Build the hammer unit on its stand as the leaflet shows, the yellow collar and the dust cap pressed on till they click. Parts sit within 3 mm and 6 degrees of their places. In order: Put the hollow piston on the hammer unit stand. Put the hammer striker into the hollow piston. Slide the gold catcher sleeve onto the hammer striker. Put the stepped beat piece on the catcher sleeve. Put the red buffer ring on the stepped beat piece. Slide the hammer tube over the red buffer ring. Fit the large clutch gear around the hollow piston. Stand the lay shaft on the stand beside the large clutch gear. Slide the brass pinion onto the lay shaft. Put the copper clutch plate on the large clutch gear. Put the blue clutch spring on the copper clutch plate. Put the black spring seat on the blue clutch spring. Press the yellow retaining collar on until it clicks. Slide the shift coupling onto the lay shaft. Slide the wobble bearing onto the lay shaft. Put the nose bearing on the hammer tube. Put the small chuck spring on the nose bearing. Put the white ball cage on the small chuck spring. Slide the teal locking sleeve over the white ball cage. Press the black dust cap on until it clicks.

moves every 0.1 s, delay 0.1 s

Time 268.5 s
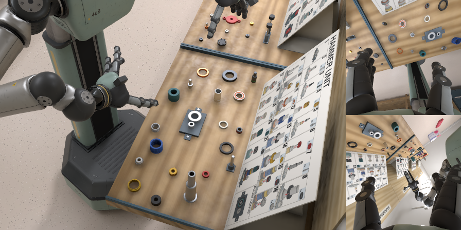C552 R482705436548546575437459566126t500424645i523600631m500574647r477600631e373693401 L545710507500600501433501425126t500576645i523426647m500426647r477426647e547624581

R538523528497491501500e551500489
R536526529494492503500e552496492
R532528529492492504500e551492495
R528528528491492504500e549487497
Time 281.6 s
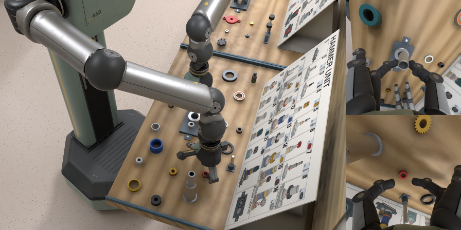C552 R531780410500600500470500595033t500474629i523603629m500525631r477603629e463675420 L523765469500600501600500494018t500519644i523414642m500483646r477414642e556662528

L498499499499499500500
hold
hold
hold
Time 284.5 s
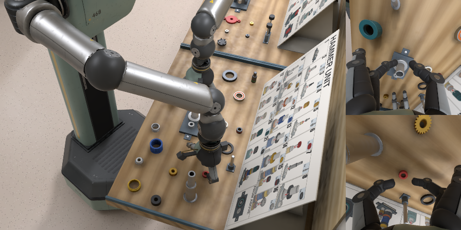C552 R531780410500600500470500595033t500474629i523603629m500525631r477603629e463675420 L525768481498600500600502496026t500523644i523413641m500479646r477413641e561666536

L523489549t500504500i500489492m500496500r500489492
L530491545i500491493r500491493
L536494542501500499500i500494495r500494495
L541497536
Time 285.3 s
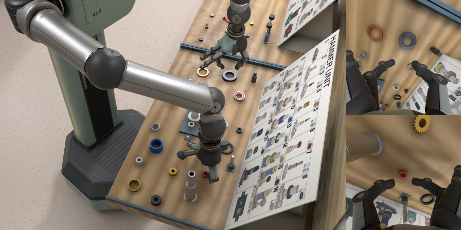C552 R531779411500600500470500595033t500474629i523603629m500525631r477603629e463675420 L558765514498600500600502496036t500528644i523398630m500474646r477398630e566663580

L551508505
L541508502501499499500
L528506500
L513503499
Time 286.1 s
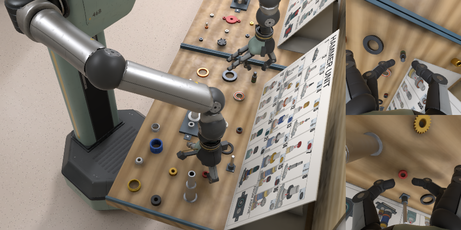C552 R531779411500600500470500595033t500474629i523603629m500525631r477603629e463675420 L580769515499600500600501497036t500528644i523398629m500474646r477398629e566666581

hold
L498499499
hold
hold
L498499500
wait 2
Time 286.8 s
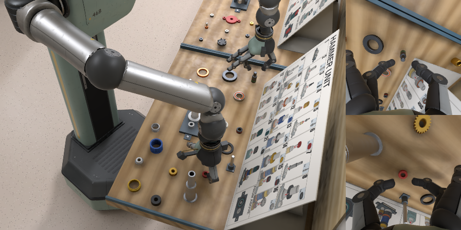C552 R531780411500600500470500595033t500474629i523603629m500525631r477603629e463675420 L580769515500600500600500497036t500528644i523398629m500474646r477398629e566666581

L498502499t500498500m500503500
L497505499t500496500m500504500
L498506499m500504500
L498506500t500496500m500504500
L499506500t500496500m500504500
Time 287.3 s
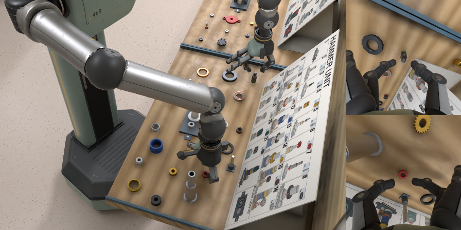C552 R531780411500600500470500595033t500474629i523603629m500525631r477603629e463675420 L580771515499600500600501497030t500525644i523398629m500477646r477398629e567667580

L499505500t500496501m500504501
L499504500t500496501m500504501
L498503500t500496500m500505500
Lt500495500m500506500
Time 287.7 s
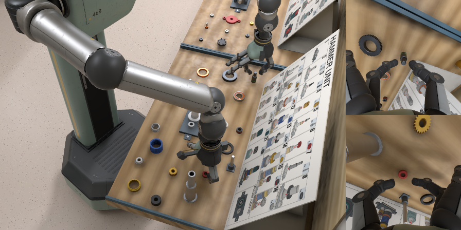C552 R531780411500600500470500595033t500474629i523603629m500525631r477603629e463675420 L580774515499600500600501497022t500521645i523398629m500481647r477398629e567669579

L498500500t500495500m500506500
Lt500495500m500506500
Lt500495500m500506500
Lt500497500m500506500
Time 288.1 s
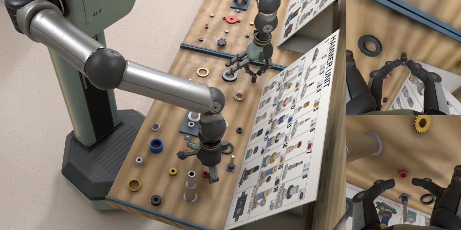C552 R531779411500600500470500595033t500474629i523603629m500525631r477603629e463675420 L580774515499600500600501497010t500516645i523398629m500488647r477398629e567669579

L498498500t500497499m500505498
L495493497t500493497i500504504m500511494r500504504e500495496
L490488493t500489495i500506505m500516491r500506505e500493494
L479486484i500506505m500516492r500506505e500491485
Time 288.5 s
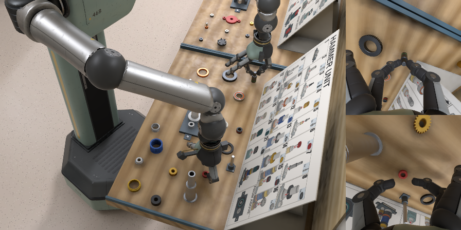C552 R531780411500600500470500595033t500474629i523603629m500525631r477603629e463675420 L579773514499600500600501497007t500515645i523398630m500490647r477398630e567668579

L469485475t500489495i500506505m500517492r500506505
L463485470i500506505r500506505
L459485468i500507505r500507505
L458486468
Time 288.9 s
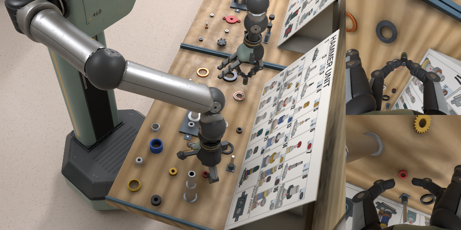C552 R531779411500600500470500595033t500474629i523603629m500525631r477603629e463675420 L568767505500600500600500497006t500514645i523405636m500490647r477405636e567664571

L458486467
L458487467i500504502r500504502e494492460
L458488468i500505503r500505503e492492460
L458487468e490494460
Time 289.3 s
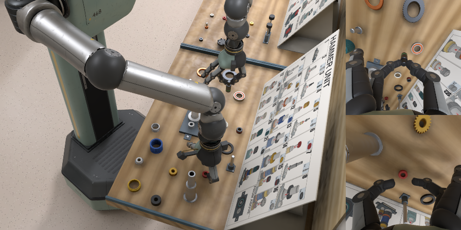C552 R531779411500600500470500595033t500474629i523603629m500525631r477603629e463675420 L550762490500600501600500497006t500514645i523412640m500490647r477412640e565662556

L458488468500501501500i500505502r500505502e487493459
L458488467e482484458
L461489469e480485460
L468491475i500504502r500504502e483492468
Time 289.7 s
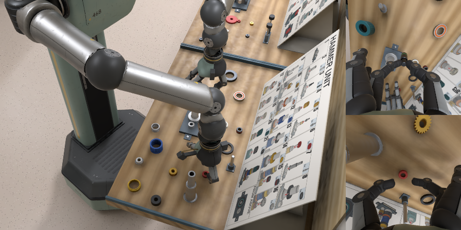C552 R531780411500600500470500595033t500474629i523603629m500525631r477603629e463675420 L532757476499600501600501496006t500514645i523418643m500490647r477418643e559657538

L477494483
L489496492
hold
hold
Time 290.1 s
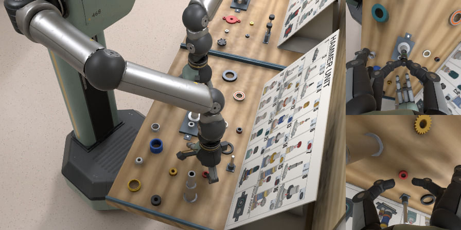C552 R531780410500600500470500595033t500474629i523603629m500525631r477603629e463675420 L522755468500600501600500496006t500514645i523422645m500490647r477422645e554654528

hold
L499499501
hold
hold
hold
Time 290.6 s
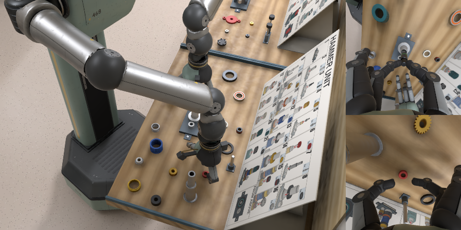C552 R531780410500600500470500595033t500474629i523603629m500525631r477603629e463675420 L522755468499600501600501496006t500514645i523422645m500490647r477422645e554654528

L500499502
hold
L499499501
hold
L499502501499500501500
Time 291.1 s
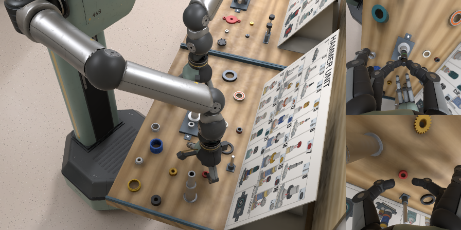C552 R531780411500600500470500595033t500474629i523603629m500525631r477603629e463675420 L522755468499600501600501496006t500514645i523422645m500490647r477422645e554654528

L500508501498500502500
L500511501498500503500
L500511501
L500512501
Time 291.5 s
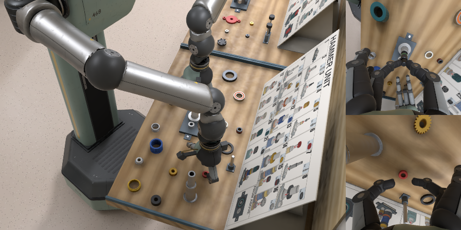C552 R531780411500600500470500595033t500474629i523603629m500525631r477603629e463675420 L522758468496600498600504496006t500514645i523422645m500490647r477422645e556657530

L499516501
L498518501
L499518501
L500514501
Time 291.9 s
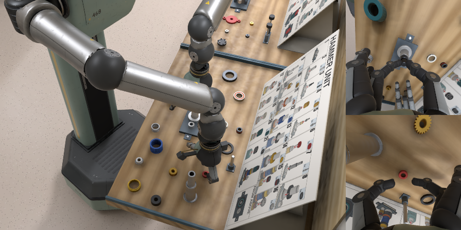C552 R531780410500600500470500595033t500474629i523603629m500525631r477603629e463675420 L522766468496600498600504496006t500514645i523422645m500490647r477422645e556662529

L499506501
hold
hold
hold
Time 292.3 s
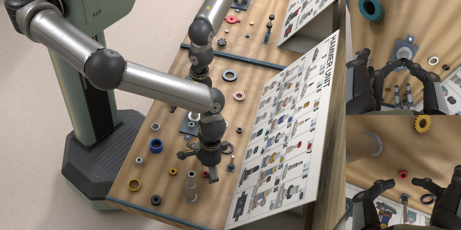C552 R531779411500600500470500595033t500474629i523603629m500525631r477603629e463675420 L522768468496600498600504496006t500514645i523422645m500490646r477422645e557664528

Lt500495498m500508497
L500498500t500499500m500501500
Lt500501500m500499500
L500498502
L504499513t500501499m500500499
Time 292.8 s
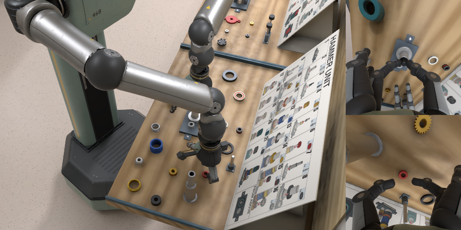C552 R531780410500600500470500595033t500474629i523603629m500525631r477603629e463675420 L522768468496600498600504496009t500515645i523422645m500488647r477422645e557664528

L509499525499501500500t500501499m500500499e510497522
L516500538498503500500t500505500i500498499m500495500r500498499e515496537
L521500546498504500500t500509500i500487493m500491500r500487493e518498549
L526500549498504499500t500511500i500486492m500488500r500486492e516499554
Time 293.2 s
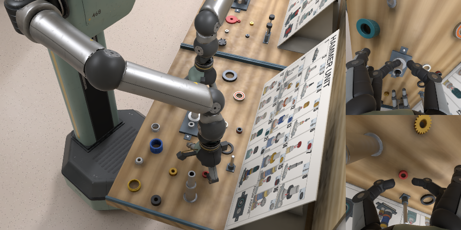C552 R531780410500600500470500595033t500474629i523603629m500525631r477603629e463675420 L528768481496600497600504493014t500518644i523421645m500486647r477421645e561663538

L528499547498504499500t500512500i500486492m500488500r500486492e512500556
L531498545498504500500t500513500i500487491m500488500r500487491e508501559
L533498542498504500500i500490492m500490500r500490492
L537498540498504499500t500505500
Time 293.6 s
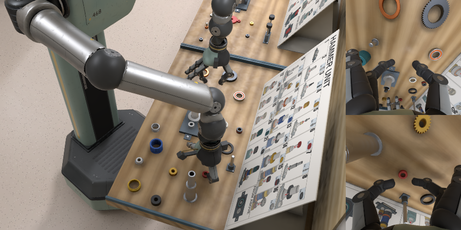C552 R531779411500600500470500595033t500474629i523603629m500525631r477603629e463675420 L541768501496600493599503487041t500531645i523403634m500472647r477403634e566662564

L540498536498504499500i500496496r500496496
L544498531498505500500i500497498r500497498e494512546
L546498526498505500500e494513537
L550499521498504499500i500496496r500496496e494508525
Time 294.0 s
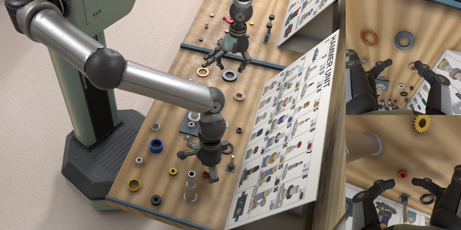C552 R531780411500600500470500595033t500474629i523603629m500525631r477603629e463675420 L559768515495599489598503480049t500534645i523400632m500467647r477400632e565666588

L551500515498505499500
L552501509498505499500i500498498r500498498
L553502504498504499500
L553505499498504500500
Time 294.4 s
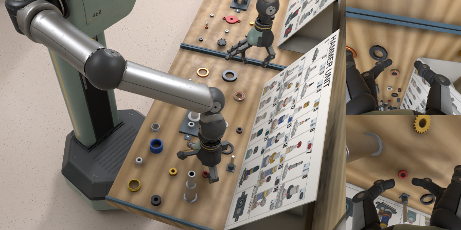C552 R531779411500600500470500595033t500474629i523603629m500525631r477603629e463676419 L582768521494599486596502473049t500534645i523398629m500467647r477398629e563669596

L551506495498504500500e508507475
L552507491498504499500
L550508488498504499500
L549508485498504499500
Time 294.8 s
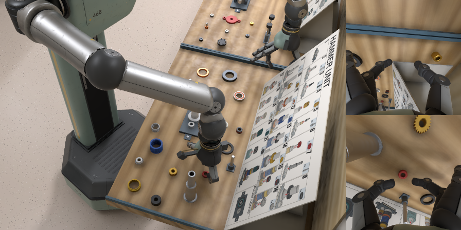C552 R531780411500600500470500595033t500474629i523603629m500525631r477603629e463676419 L606772518492598483594502467049t500534645i523397629m500467647r477397629e566671586

L547508483498503499500
L537506485498502499500
L526504489
L512501495
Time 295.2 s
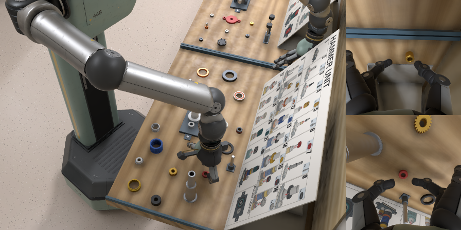C552 R531780411500600500470500595033t500474629i523603629m500525631r477603629e463676419 L624776511491598481593501463049t500534645i523397629m500467647r477397629e568676564

L502499499500500499500
hold
hold
hold
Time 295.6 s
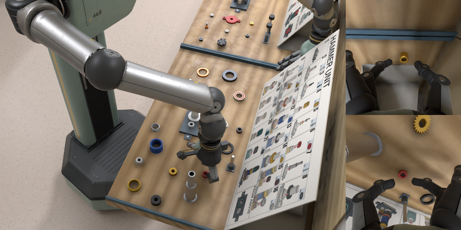C552 R531779411500600500470500595033t500474629i523603629m500525631r477603629e463675419 L626776511492598481593500462049t500534645i523397629m500467647r477397629e568678559

hold
L497498500
L497497500
hold
hold
